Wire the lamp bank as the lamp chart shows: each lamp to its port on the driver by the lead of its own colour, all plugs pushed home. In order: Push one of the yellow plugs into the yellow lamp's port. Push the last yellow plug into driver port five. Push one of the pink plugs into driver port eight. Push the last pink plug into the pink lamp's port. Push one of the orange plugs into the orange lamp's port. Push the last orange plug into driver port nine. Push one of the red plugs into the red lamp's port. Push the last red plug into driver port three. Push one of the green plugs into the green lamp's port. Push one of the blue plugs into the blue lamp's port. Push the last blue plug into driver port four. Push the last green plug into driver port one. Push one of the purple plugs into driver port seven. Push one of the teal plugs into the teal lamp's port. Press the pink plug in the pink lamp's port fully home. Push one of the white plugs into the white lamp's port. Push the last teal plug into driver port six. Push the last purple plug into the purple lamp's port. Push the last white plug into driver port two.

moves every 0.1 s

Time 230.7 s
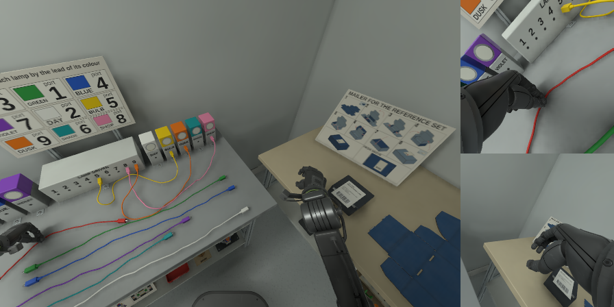C548 R557625334498586552548456576022t513522605i520556606m505557605r492534555l482532550e570627227 L333662298503600502536500407000t512465606i520464603m506460606r492464547l482465543e377584222 E500548

L475499500t504471487i496508496
L484499500500500500500t503481492i498501499m499506495r500501501l500500501
L493496500t501500498i500490502m500493499r500502505l501501504
L500485500t500512499i502483502m500485500r500501505l500501505
L504474501t500514499i501486501m499485499r500501504l500501503
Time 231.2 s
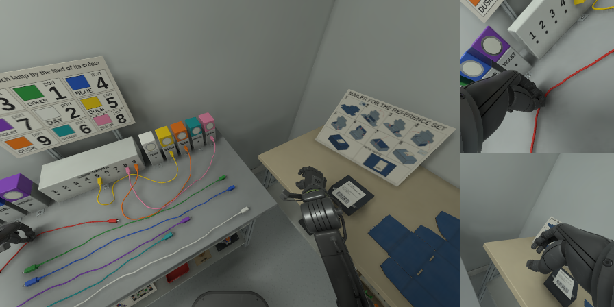C548 R557625334498586552548456576022t513522605i520556606m505557605r492534555l482532550e570627227 L327661298504600502536500407000t513466604i520455605m507454605r492466551l482466546e377586226 E500548

L505470502i500488500m499489500
L506473502500501500500t500505500i499495500m499496500r500500502l500500501e492478492
L504480502r500500502
L503487501
Lr500500502l500500501
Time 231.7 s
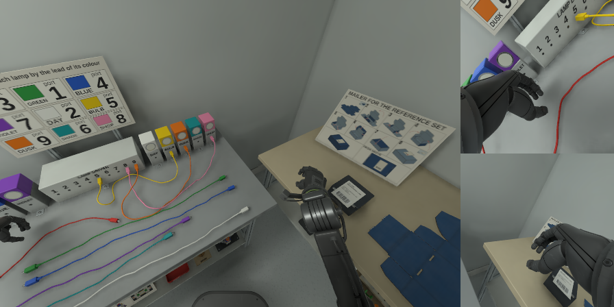C548 R557625334498586552548456576022t513522605i520556606m505557605r492534555l482532550e570627227 L328652299503600501536500407021t513478605i520444606m505444605r492466554l482466548e374578222 E500548

Ll501501502
hold
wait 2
L504498500
L514497503500504498500
L528495508500508497500
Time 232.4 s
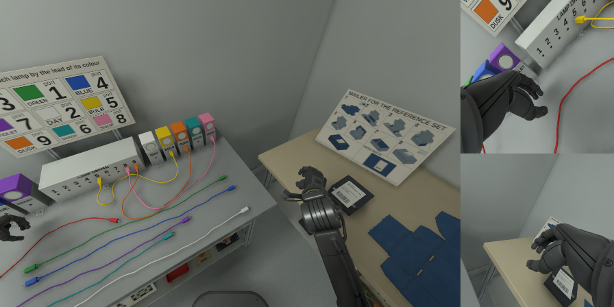C548 R557625334498586552548456576022t513522605i520556606m505557605r492534555l482532550e570627227 L329651300504600501535500406021t513478605i520444606m505444605r492466555l482467550e374578222 E500548

L544493514501513494500
L557491518501517493500
L564490521501519492500e500499499
L567490522501520491500e498498505
L568490523501521491500e497498510
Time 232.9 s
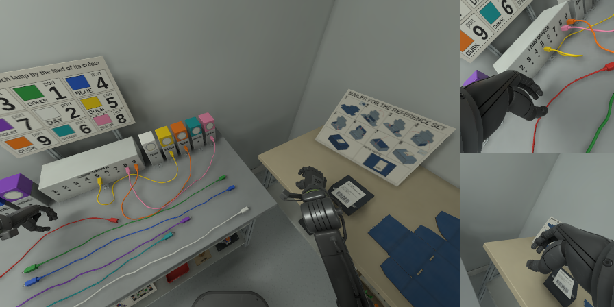C548 R557625334498586552548456576022t513522605i520556606m505557605r492534555l482532550e570627227 L351648307513599500513499401021t513478605i520444606m505444605r492466555l482467550e374577221 E500548

L568490523501521490500e498500512
L566494521501520491500e498502516
L560499520501518491500
L544508514501513494500
L527514508501508496500
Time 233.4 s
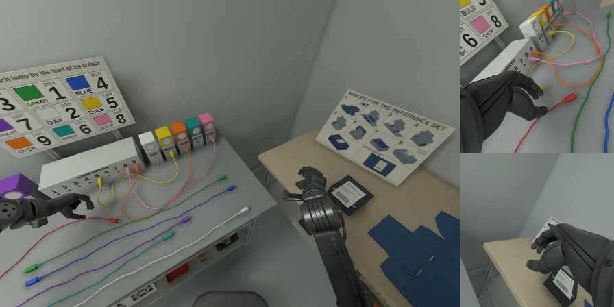C548 R557625334498586552548456576022t513522605i520556606m505557605r492534555l482532550e570627227 L376647316524597496486499401021t513478605i520444606m505444605r492466555l482467550e373578227 E500548

L513515503
L505511501
L502506499
hold
hold
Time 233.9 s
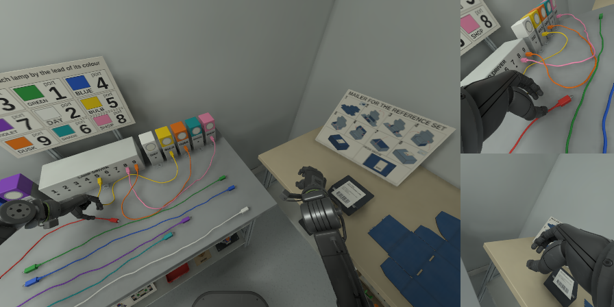C548 R557625334498586552548456576022t513522605i520556606m505557605r492534555l482532550e570627227 L379652317526597496483500401021t513478605i520444606m505444605r492466555l482467550e375582229 E500548

hold
L509505498
L518512496500499500500
L526520494500498500500
L528525493500497500500e503508498
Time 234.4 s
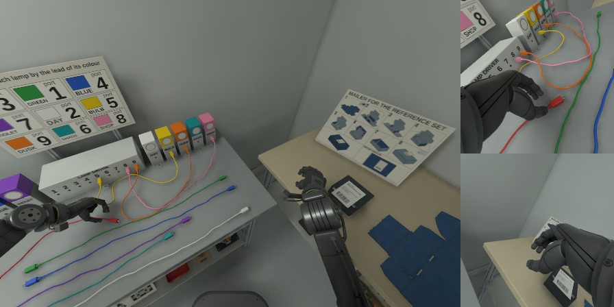C548 R557625334498586552548456576022t513522605i520556606m505557605r492534555l482532550e570627227 L385656315526597496485500401021t513478605i520444606m505444605r492466555l482467550e375583228 E500548

L522525494
L513521497
L506513498
hold
hold
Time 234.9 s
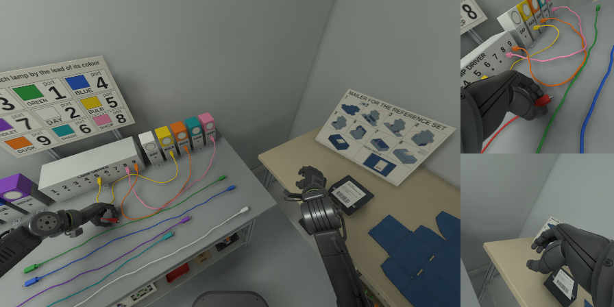C548 R557625334498586552548456576022t513522605i520556606m505557605r492534555l482532550e570627227 L389663315526597497486500401021t513478605i520444606m505444605r492466555l482467550e377586228 E500548

hold
Lt500497500i500504500m500502501
L501500499t500495500i500506500m500504501
Lt500495500i500506500
Lt500495500i500506500m500505500
Lt500495500i500506500m500506500
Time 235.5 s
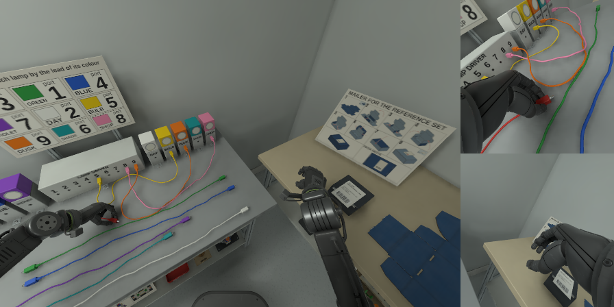C548 R557625334497586552548456576022t513522605i520556606m505557605r492534555l482532550e569627227 L389662315526597497486500401011t513473605i520450606m506449605r492466555l482467550e377586228 E500548

Lt500500499i500502499
Lt500495498i500505498m500502499
Lt502484495i499508497m499505497r500500498l500500499
Lt503475490i498512495m499508495l500500498
Lt504473489i497513495m499510495r500500497
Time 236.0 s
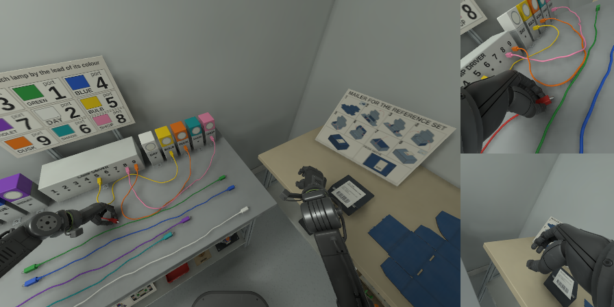C548 R557625334497586552548456576022t513522605i520556606m505557605r492534555l482532550e570627227 L389663315526597497486500401007t512471604i521452606m505450605r492466554l482467549e377586228 E500548

Ll501500498
Lr500500498l501500498
Li496514494r500500498
Lm499511495r500500498l500500498
hold
Lr500500498l500500498
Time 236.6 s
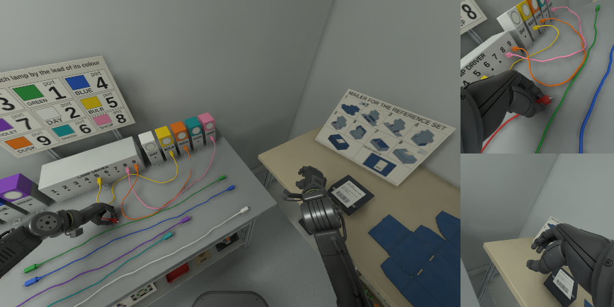C548 R557625334497586552548456576022t513522605i520556606m505557605r492534555l482532550e569627227 L389663315526597497486500401007t512471604i518452606m505451604r492466550l482467545e377586228 E500548

hold
L500493499
L500482499m500510495r499499498l500499499
L499469501500498500500t503478491i499513495m500508496
L497460503501494500500t502482493i500511496m500506497l500499499
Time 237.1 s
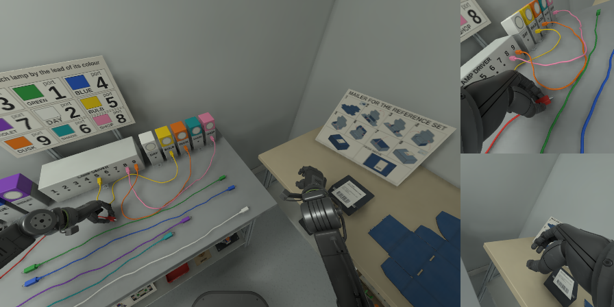C548 R557625334498586552548456576022t513522605i520556606m505557605r492534555l482532550e570627227 L388657315526597497488500401007t512471604i519452606m505450605r491465548l482466544e375582227 E500548

L494462507503489500500t503481493m500507497r500499499l500499499
L490473512504484501500t503478491i498512495m500509496
L488485516505480501500t504476489i497513494m499510495r500499499
L485492518506478501500t503482493i497510496m499508497
L485496517506476501500t503481493i497511496
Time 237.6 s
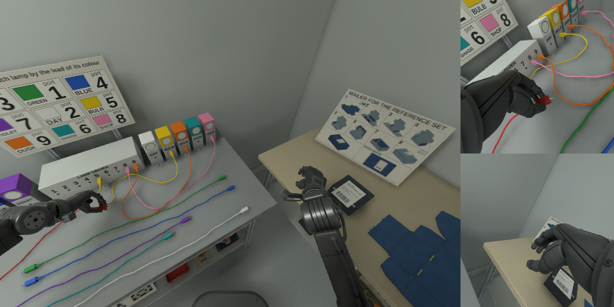C548 R557625334498586552548456576022t513522605i520556606m505557605r492534555l482532550e570627227 L383648321524597509512506401007t512471604i520452606m505450605r492464547l482465543e372574227 E500548

L485497515506476501500t504479491i497512495m500509496
L485498512506475501500t504476490i497514495m499511495
L485498509505475502500t504475489i497514494
L485499506505475502500
L486499502504475502500
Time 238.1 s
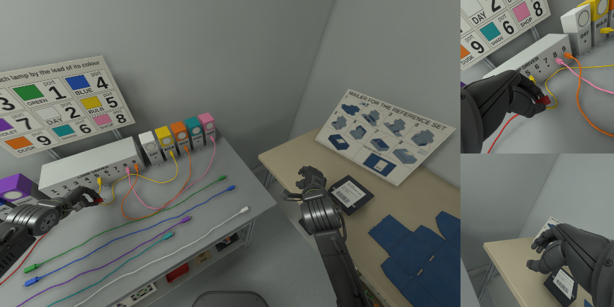C548 R557625334498586552548456576022t513522605i520556606m505557605r492534555l482532550e570627227 L376647326517596523545513412007t512471604i519452606m504450605r492464547l482465543e380590222 E500548

L487500498504475502500
L487499494503474502500
L487499491503474502500
L488500489502474502500
L488500488501475502500
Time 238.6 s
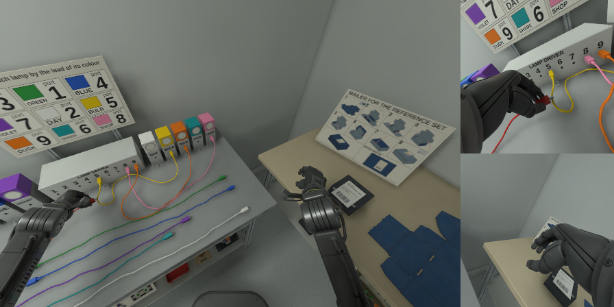C548 R557625334498586552548456576022t513522605i520556606m505557605r492534555l482532550e570627227 L370647324506595531573517434007t512471604i519452606m504450605r492464547l482465543e393606219 E500548

L489500489501475501500
L488500490500475501500
L489500492500474500500e523519513
L489500493499474499500
L489500494499475499500
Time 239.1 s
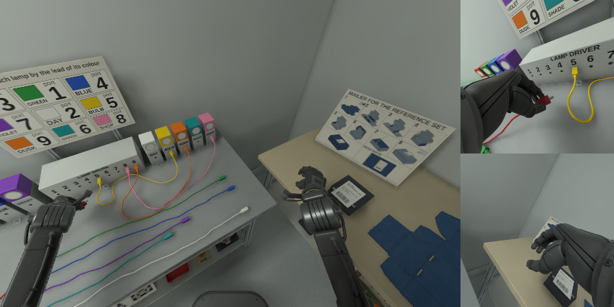C548 R557625334498586552548456576022t513522605i520556606m505557605r492534555l482532550e569627227 L364647321494595531592517464007t512471604i519452606m504450605r492464547l482465543e403616223 E500548

L490500495499475498500
L491500496499475498500
L492500499499475497500
L493501501499475496500
L494500503500475496500e532516544
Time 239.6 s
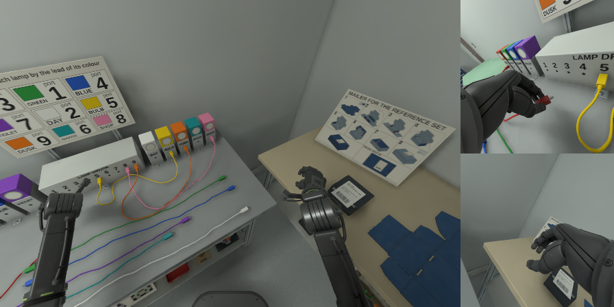C548 R557625334498586552548456576022t513522605i520556606m505557605r492534555l482532550e569627227 L360648320488595528599513498007t512471604i519452606m504450605r492464547l482465543e409621233 E500548

L495500505500475495500e553519558
L498501507500475494500e564515568
L501502509500476494500e560504571
L502503510500476494500e549494568
L502503511500477494500e538486563
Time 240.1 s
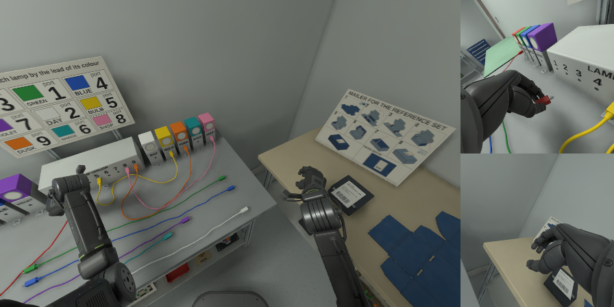C548 R557625334498586552548456576022t513522605i520556606m505557605r492534555l482532550e569627227 L358648323486596525595505532007t512471604i519452606m504450605r492464547l482465543e430625258 E500548

L502502510500479494500e527482554
L502501509500483495500e518483542
L502500506500489497500e510487528
L502500504500494498500
Lt504479491i498513495m500509495
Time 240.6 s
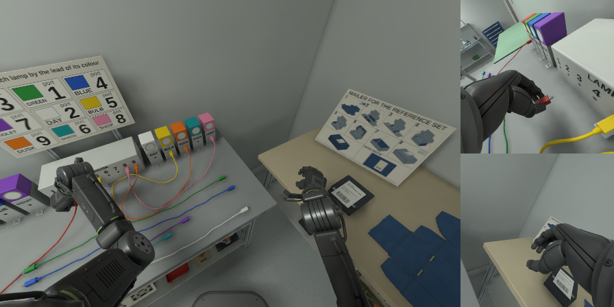C548 R557625334497586552548456576022t513522605i520556606m505557605r492534555l482532550e569627227 L358648326488597522587500550007t512471604i519452606m504450605r492464547l482465543e437619274 E500548

Lt503483494i499511496m500507497
hold
hold
Lt503482493m500508496
hold
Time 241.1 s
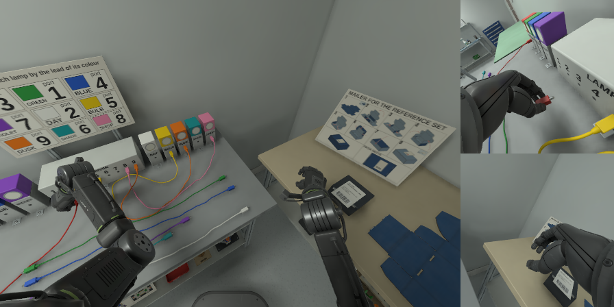C548 R557625334497586552548456576022t513522605i520556606m505557605r492534555l482532550e569627227 L358648326488597522587500550008t512472604i521452606m505450605r492464547l482465543e438619274 E500548

hold
hold
hold
L496503505499496500500e498492512
L492506512499492500500e495484524
L487509520498489500500e489475533
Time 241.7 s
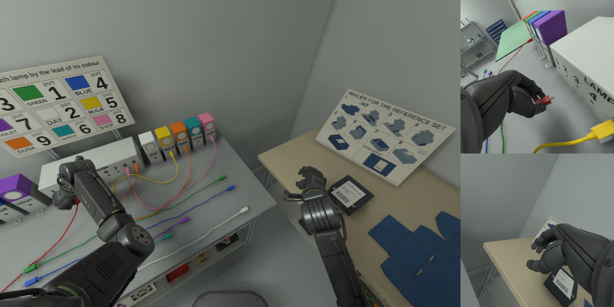C548 R557625334497586552548456576022t513522605i520556606m505557605r492534555l482532550e569627227 L357650328487597521584500555008t512472604i521452606m505450605r492464547l482465543e437617278 E500548

L486509524498489499500t504479492i497512495m500509496e484470535
L486506524499492500500t504477490i497513494m500510495e483470532
L489503520500495500500t504475489i496514494m499511495e485473525
L492500515e488480517
L495499510t505475489
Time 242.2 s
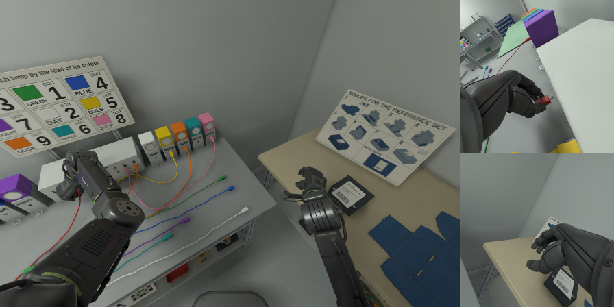C548 R557625334497586552548456576022t513522605i520556606m505557605r492534555l482532550e570627226 L352653337485597518578500562007t512471604i519452606m504451605r492464547l482465543e431606289 E500548

L497499506t505478491i498513495m500509495
L497498505t504482494i499511496m501507497
L498499504
L499499504t502482493m500506497
Lt503479492i499513495m499507497
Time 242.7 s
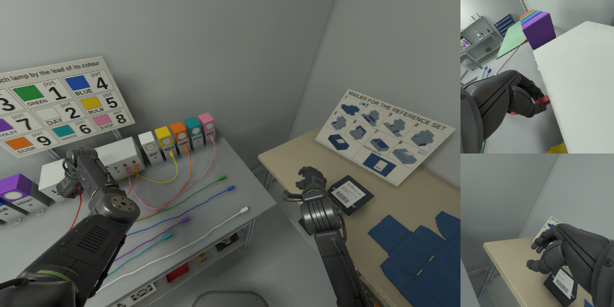C548 R557625334497586552548456576022t513522605i520556606m505557605r492534555l482532550e569627227 L350652339485597518578501562008t512471604i519451606m506451605r492464547l482465543e428603291 E500548

Lt504477490i499514494m499509496
L499500502t505475489i498516493m499510495
hold
hold
L500500504t506471486i496518492m499513494
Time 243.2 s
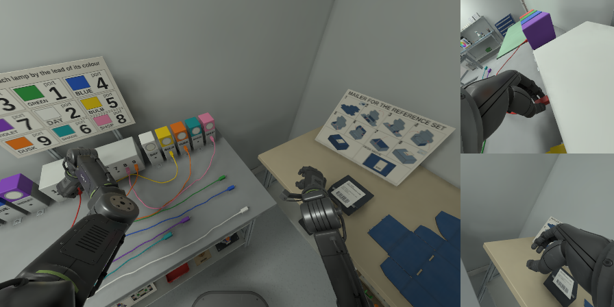C548 R557625334497586552548456576022t513522605i520556606m505557605r492534555l482532550e569627227 L350652339485597518578501562007t511471604i520452606m505451605r492464547l482465543e428603292 E500548

L500500506t508461475i495524487m499518489
L500500508t509459473i495525486m499519488
L499501509
L498501509m499519489
L497502510t508460473i496525487
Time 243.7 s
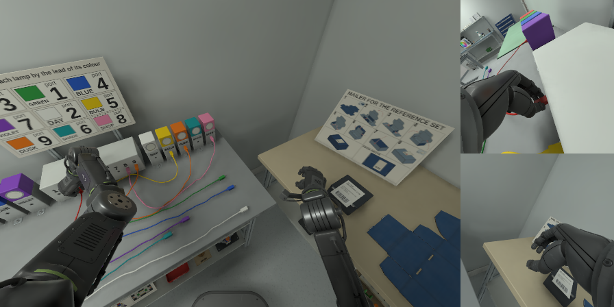C548 R556625335497585552548456576022t513522605i520556606m505557605r492534555l482532550e569627228 L350652341485597518578501563006t511470604i519451606m505451604r492464547l482465543e426602293 E500548

L495502510
L495503510
L495503510
L498504509
L499503508
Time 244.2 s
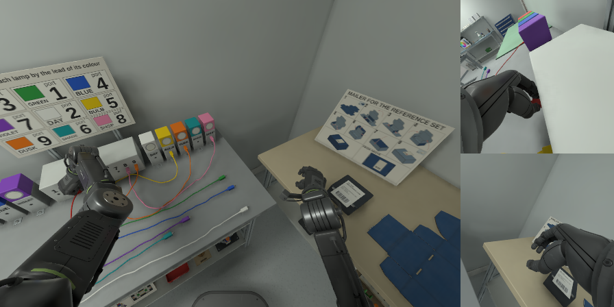C548 R557625334497586552548456576022t513522605i520556606m505557605r492534555l482532550e569627228 L350653343485597518578501562000t505462600i517465600m505444607r492464547l482465543e425600293 E500548

L501501506t517464476i496519489m499524486
Lt509477486i499503499m498535479
L500498498
Lt508479487m498536477
hold
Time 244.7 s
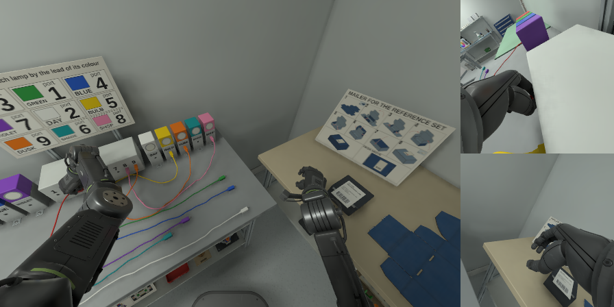C548 R557625334497586552548456576022t513522605i520556606m505557605r492534555l482532550e569627227 L350653343485597518578500562000t509458600i516471598m506441608r492464547l482465543e425600293 E500548

Lt506482491i500501500m498533481
Lt505490496i501497502m498530484r500499499l500499499
Lt504494498i501496502m498528485
Lt504493498i501496502m498527485
Lt506487494i501496502m499520491
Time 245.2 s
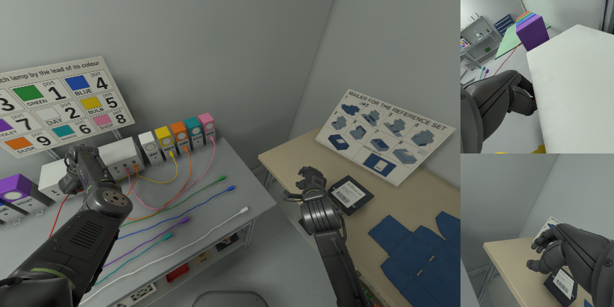C548 R557625334497586552548456576022t513522605i520556606m505557605r492534555l482532550e569627227 L349653343485597518578500562000t508463602i517469599m506444608r492463546l482464542e425600293 E500548

L500499499
L499498498m498519492r500500501l500501501
L498498497
L498498495
L500498494
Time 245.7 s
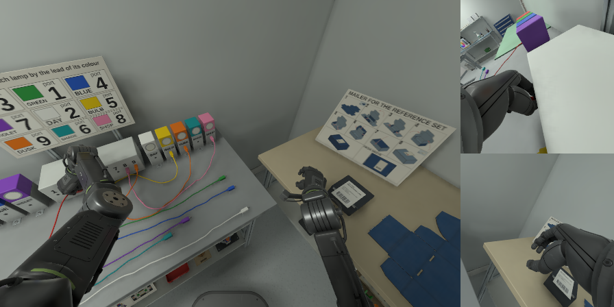C548 R557625334497586552548456576022t513522605i520556606m505557605r492534555l482532550e569627227 L349653342485597518578500562000t509461601i517468600m506442609r492464547l481465543e425600292 E500548

hold
hold
hold
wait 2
L502499497
L506498489t505490496i501497502m499519491
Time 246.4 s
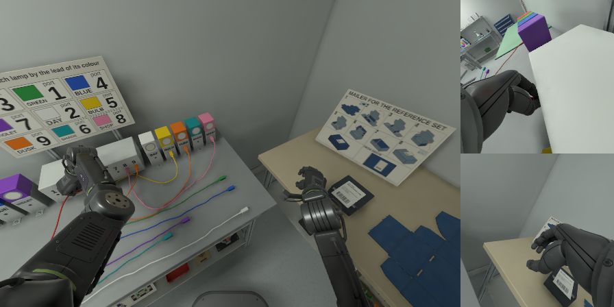C548 R557625334497586552548456576022t513522605i520556606m505557605r492534555l482532550e570627226 L349652341485597518578500562000t509460601i517468600m506442609r492464547l481465543e426601292 E500548

L512497480500502500500t505492497i501496502m499518492
L519494469501506500500t505493498i501495503m499517493
L523490462501510501500
L522488463501511501500t505491496i501497502m498519492e538531472
L518489470501510501500t505489495i500499501m498520491e525525472
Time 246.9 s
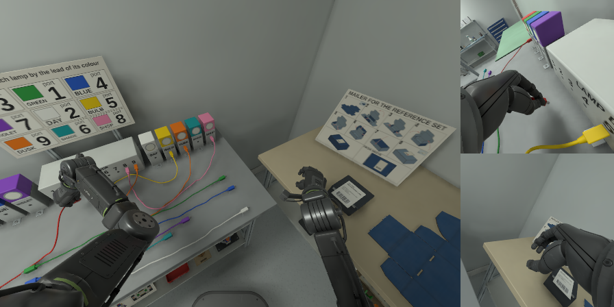C548 R557625334497586552548456576022t513522605i520556606m505557605r492534555l482532550e569627227 L356649329487597521584500554000t509460601i517467601m505442609r492464547l481465543e440612284 E500548

L511493482t506487494m499521491e512516480
Lt506485493i500501500m500522490
L501499497500501500500t506484492i500502499m500523489
Lt505490496i501498501m500520492
Lt504497499i501494502m502516493
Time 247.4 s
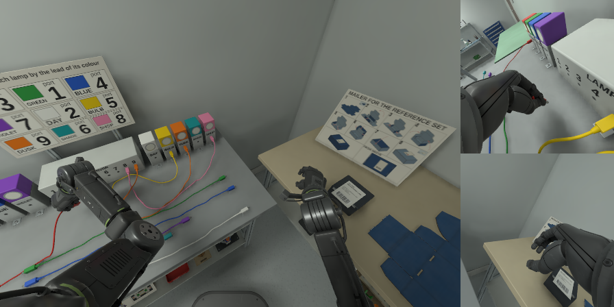C548 R557625334497586552548456576022t513522605i520556606m505557605r492534555l482532550e569627227 L359648326487597522586500550000t510460601i518466601m503442609r492464547l481465543e443616279 E500548

Lm503516494
Li501496502
hold
hold
hold
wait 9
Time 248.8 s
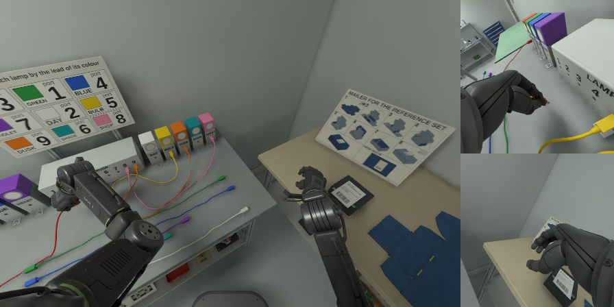C548 R557625334497586552548456576022t513522605i520556606m505557605r492534555l482532550e569627227 L358648326487597522586500550000t510461602i518465602m505442609r492464547l481465543e443616279 E500548

hold
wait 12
L503501497500505500500e500506491
L506503495500510500500e499513480
L510506491500516500500e498519468
L512510490501519500500e498521462
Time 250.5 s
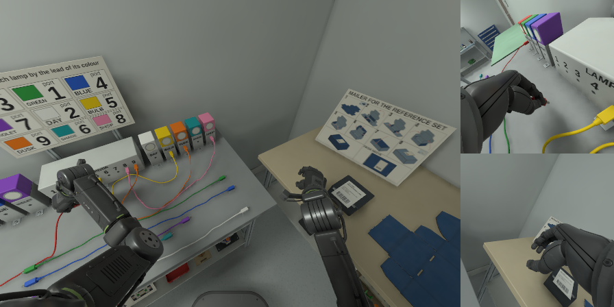C548 R557625334497586552548456576022t513522605i520556606m505557605r492534555l482532550e569627227 L360649325489597523591500542000t510461602i518465602m505442609r492464547l481465543e442619274 E500548

L512523491501517500500t504494498i500498501m500517493e499518464
L509534494501513500500t504491496i500499500m500519492
L505535496500508500500t504489495i500500499m500520491
L503529498t505487494i500501499m499521491
L501517498t505485493i499502499m498522490
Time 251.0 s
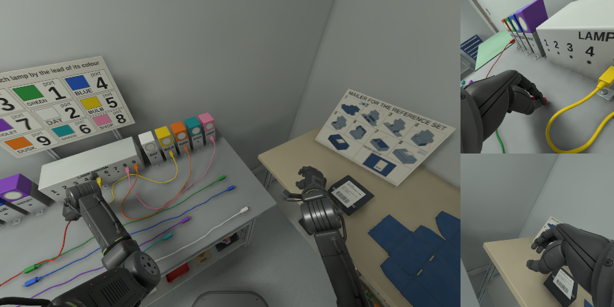C548 R557625334497586552548456576022t513522605i520556606m505557605r492534555l482532550e569627227 L363660323493597525597501526000t510460601i518466601m506442609r492464547l481465543e442624263 E500548

Lt505489495i500500501m498520491
Lt504496499i501494503m500516493r500501501l501500501
Lt503510502i502485503m501506495r500501503l501501503
Lt503519503i504477504m501499497r500502507l501502505
Lt503520503i502481504m501498498l500502506
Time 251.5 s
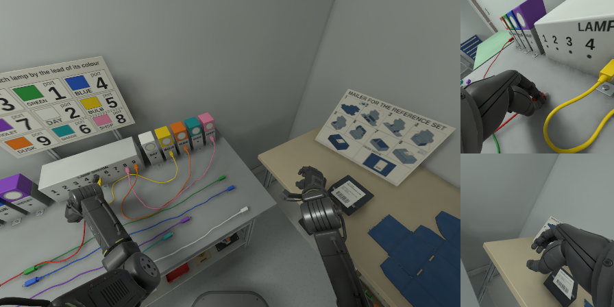C548 R557625334497586552548456576022t513522605i520556606m505557605r492534555l482532550e569627227 L363662323493597525597501526000t509464602i518462601m504442606r492465550l482466546e442625263 E500548

L500501499t503517503i503480505m501499499l500501504
Lt501507501i502481503m501504498r500501502
Li501480502r500500501l500500501
Li501480502m502509497r500500501
Li500481502m502512497
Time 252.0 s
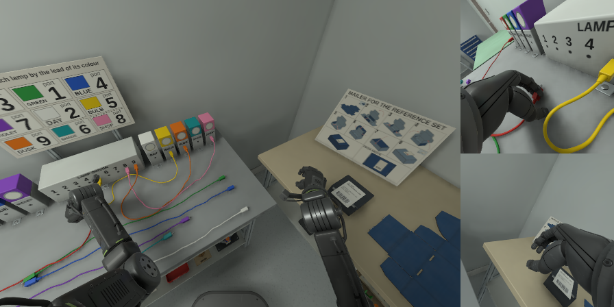C548 R557625334497586552548456576022t513522605i520556606m505557605r492534555l482532550e569627227 L363662323493597525597501526030t513481605i521446604m504431607r492466555l482468550e442625263 E500548

L499500499t500497500i499490502m502505498
L500489497t500491498i499498501m501507498e498500499
L501476494t501482496i498504500m501511497r500500498l501499498e498501496
L503463485t502476492i498509498m501517496e498504489
L506459476t502481492i498507498m501516496r500500498e500505485
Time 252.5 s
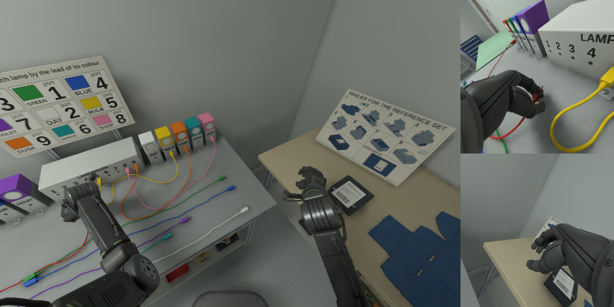C548 R557625334498586552548456576022t513522605i520556606m505557605r492534555l482532550e570627227 L364656321493597525597500526009t514465601i519452603m504434605r492466554l482467549e442625261 E500548

L507464475t502487494i499504499m501514496r500500498l500500498
L506473479t499517505i501489503m501508500r500500502l500500501e507502494
L505483486m501509500r500500502e509500500
L503490491i502488503m501511499l500501502e508499503
Li501487503m501513498r500500501l500500501
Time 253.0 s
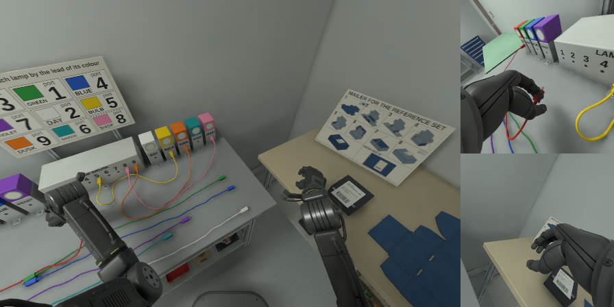C548 R557625334497586552548456576022t513522605i520556606m505557605r492534555l482532550e569627227 L366646314493597525597500526019t512475604i519452603m504435607r492466555l482467549e445626258 E500548

Li501487503m501515496l500500501
L500498498i501486503m501516495
Li501485503m501518494
L500499499i501484503m501519494
Li500483503m501521493
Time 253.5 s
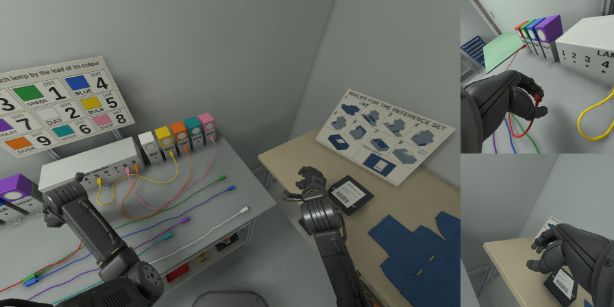C548 R557625334497586552548456576022t513522605i520556606m505557605r492534555l482532550e569627227 L366645313493597525597500526023t512478605i521448604m503437608r492466555l482467550e445626259 E500548

Li500484503m502521492
Lm502519492
Li497495500m501511494
Li496501500m501502498
Li497505500m501495502
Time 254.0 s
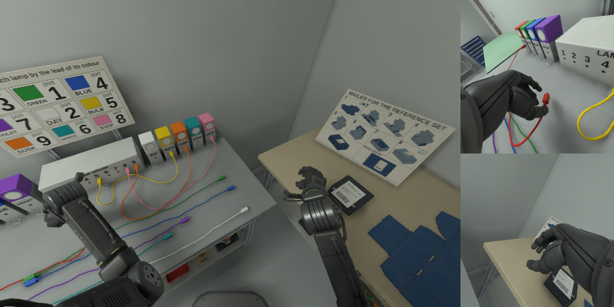C548 R557625334497586552548456576022t513522605i520556606m505557605r492534555l482532550e569627227 L366645313493597525597500526019t513478605i520433607m505458599r492466555l482467550e445626259 E500548

Li500509499m501488505
Li501509498m500488505
Lm500491504
Li500503499
hold
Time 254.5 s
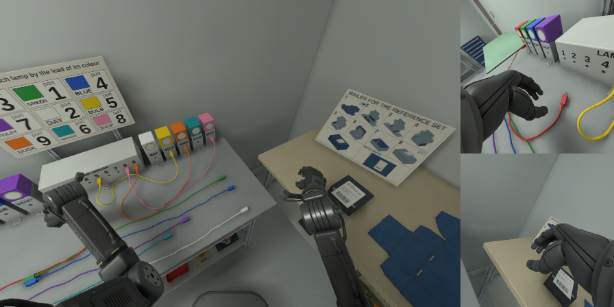C548 R557625334497586552548456576022t513522605i520556606m505557605r492534555l482532550e569627227 L366645313493597525597500526021t513478605i520443605m506445605r492466555l482467550e445626259 E500548

hold
L505497504501503503500e499503493
L510494509501507506500e496505483
L516491515502512511500e492507472
L521490518503515514500e493507469
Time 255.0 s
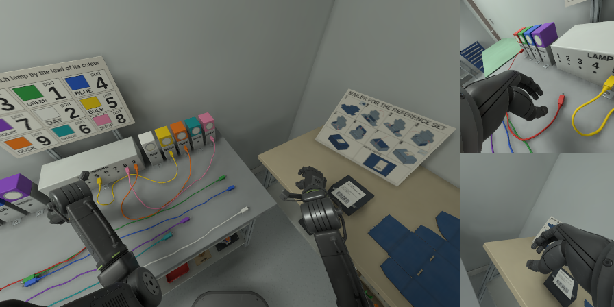C548 R557625334497586552548456576022t513522605i520556606m505557605r492534555l482532550e569627227 L368644316489596526598506520021t513478605i520443605m506444605r492466555l482467550e444627254 E500548

L525489520503517515500e499506471
L528489522504519515500e497505471
L531488522504520515500e493504471
L534489522505520514500e494503472
L538488521505521513500e493502473
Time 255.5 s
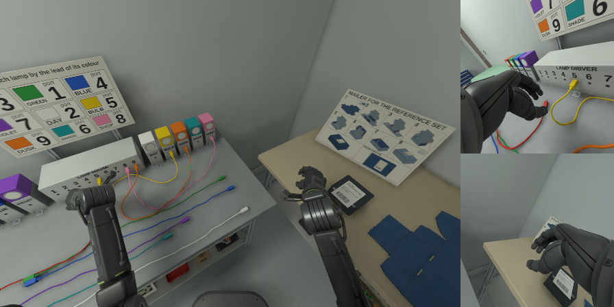C548 R557625334497586552548456576022t513522605i520556606m505557605r492534555l482532550e569627227 L379639325476591535596527495021t513478605i520443605m506444605r492466555l482467550e442629242 E500548

L541488520506521511500e486500473
L545487518505522510500e474498472
L548487516505523508500e464495474
L551488514504524507500e464494478
L553488511503525505500e473494483
